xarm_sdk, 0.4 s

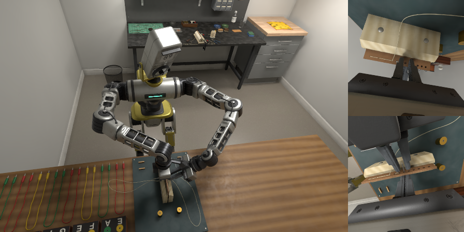R 511 -20 961, 0 0 -100, 100 -1 0, 1. L 510 18 956, -1 -82 -58, 100 -2 1, 14. Base. Camera 915 -106 1808, -67 19 -72, 20 98 7
right.set_servo_cartesian([510.5, -20.0, 961.4, 179.8, -0.1, 89.2])
right.set_gripper_position(6)
left.set_servo_cartesian([510.2, 18.2, 956.1, 179.4, 54.8, 88.5])
left.set_gripper_position(107)
base.move(0.0, 0.0, 0.0)

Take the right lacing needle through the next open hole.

right.set_servo_cartesian([510.6, -20.1, 961.5, 179.8, -0.1, 89.2])
right.set_gripper_position(0)
left.set_servo_cartesian([510.3, 18.3, 956.0, 180.1, 55.1, 89.1])
left.set_gripper_position(0)
base.move(-0.1, 0.0, 0.0)
